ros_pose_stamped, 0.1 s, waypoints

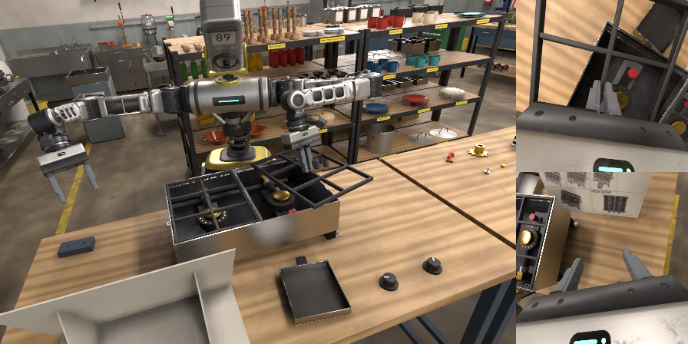R 528 -385 254, 44 37 -82, 64 -77 0, 71. L 389 246 208, 26 17 -95, 54 -84 0, 8. Base. Camera 1240 114 689, -87 -2 -50, 1 100 -6
right_pose: {position: {x: 0.5282, y: -0.3852, z: 0.2540}, orientation: {x: -0.897, y: -0.325, z: -0.281, w: 0.105}}
right_gripper: {position: 0.0710}
left_pose: {position: {x: 0.3894, y: 0.2465, z: 0.2082}, orientation: {x: -0.947, y: -0.280, z: -0.152, w: 0.045}}
left_gripper: {position: 0.0078}
base: {forward: 0.0000, left: 0.0000, turn_left: 0.000}

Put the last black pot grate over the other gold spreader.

right_pose: {position: {x: 0.5274, y: -0.3850, z: 0.2539}, orientation: {x: -0.896, y: -0.328, z: -0.281, w: 0.103}}
left_pose: {position: {x: 0.3782, y: 0.1914, z: 0.1974}, orientation: {x: -0.968, y: -0.199, z: -0.153, w: 0.031}}
left_gripper: {position: 0.0000}
base: {forward: -0.0007, left: 0.0000, turn_left: -0.001}
